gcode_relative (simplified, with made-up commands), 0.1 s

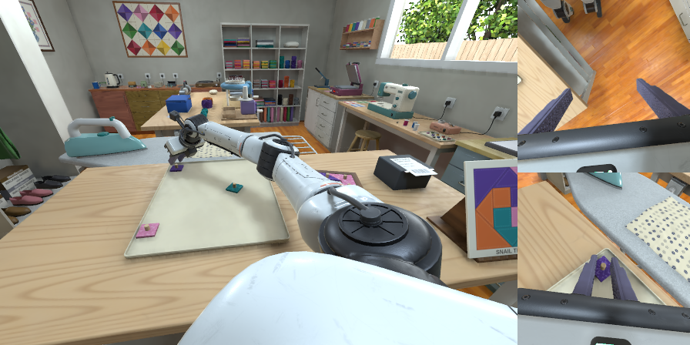R 689 -644 49, 69 -23 -68, -31 -95 0, 27. L 492 182 362, 0 0 -100, 0 100 0, 128. Base. Head -68 30. Camera 104 -84 417, 32 -80 -50, -93 -37 0

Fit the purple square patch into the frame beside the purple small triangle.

T1 G91 G1 X0.7 Y0.2 Z-0.5 A0.0 B-0.1 C0.2 S26.7
